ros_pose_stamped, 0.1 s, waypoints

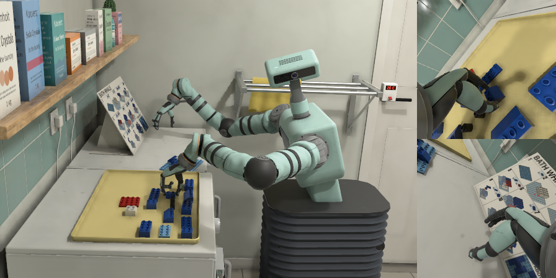R 640 -414 926, -1 0 -100, 86 51 -1, 64, tips 13 1 104, 18 78 105, 3 78 105. L 573 220 875, -1 0 -100, -100 4 1, 17, tips 13 -18 104, 13 -60 106, 5 -36 62. Base. Camera 497 1695 1527, -3 -95 -30, -100 2 4
right_pose: {position: {x: 0.6395, y: -0.4138, z: 0.9264}, orientation: {x: -0.495, y: -0.869, z: 0.002, w: 0.003}}
right_gripper: {position: 0.0641}
right_thumb: {thumb_x: 0.0130, thumb_y: 0.0008, thumb_z: 0.1041}
right_index: {index_x: 0.0181, index_y: 0.0775, index_z: 0.1055}
right_middle: {middle_x: 0.0033, middle_y: 0.0776, middle_z: 0.1052}
left_pose: {position: {x: 0.5732, y: 0.2198, z: 0.8749}, orientation: {x: 0.692, y: -0.721, z: -0.002, w: 0.003}}
left_gripper: {position: 0.0174}
left_thumb: {thumb_x: 0.0127, thumb_y: -0.0182, thumb_z: 0.1044}
left_index: {index_x: 0.0127, index_y: -0.0601, index_z: 0.1057}
left_middle: {middle_x: 0.0050, middle_y: -0.0364, middle_z: 0.0622}
base: {forward: 0.0000, left: 0.0000, turn_left: 0.000}

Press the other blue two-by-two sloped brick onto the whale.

right_pose: {position: {x: 0.6399, y: -0.4141, z: 0.9263}, orientation: {x: -0.495, y: -0.869, z: 0.002, w: 0.003}}
right_gripper: {position: 0.0643}
right_thumb: {thumb_x: 0.0123, thumb_y: 0.0003, thumb_z: 0.1039}
right_middle: {middle_x: 0.0033, middle_y: 0.0775, middle_z: 0.1051}
left_pose: {position: {x: 0.5731, y: 0.2200, z: 0.8743}, orientation: {x: 0.692, y: -0.722, z: 0.000, w: -0.002}}
left_gripper: {position: 0.0015}
left_thumb: {thumb_x: 0.0137, thumb_y: -0.0299, thumb_z: 0.1025}
left_index: {index_x: 0.0147, index_y: -0.0477, index_z: 0.1028}
left_middle: {middle_x: 0.0050, middle_y: -0.0364, middle_z: 0.0592}
base: {forward: 0.0000, left: -0.0003, turn_left: 0.000}
